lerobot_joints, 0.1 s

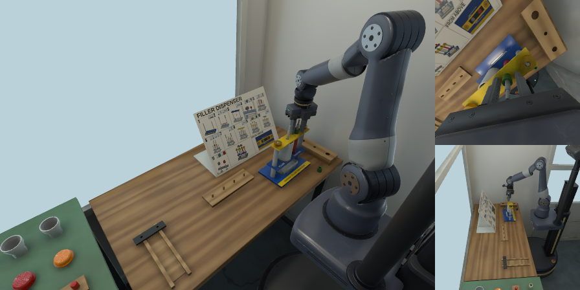R joints 26 22 101 0 57 -1, 397 -162 201, 0 0 -100, -42 -91 0, 34. Torso joints 527. Base. Camera -39 610 778, 62 -49 -62, -64 -77 -3
{"j1.pos": 25.7, "j2.pos": 21.7, "j3.pos": 100.9, "j4.pos": 0.0, "j5.pos": 57.5, "j6.pos": -1.1, "grip.pos": 31, "t1.pos": 526.6, "forward.pos": 0.0, "left.pos": 0.0, "turn_left.pos": 0.0}

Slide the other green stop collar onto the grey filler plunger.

{"j1.pos": 25.7, "j2.pos": 21.6, "j3.pos": 100.9, "j4.pos": 0.0, "j5.pos": 57.7, "j6.pos": -1.1, "grip.pos": 33, "t1.pos": 526.6, "forward.pos": 0.0, "left.pos": 0.2, "turn_left.pos": 0.0}
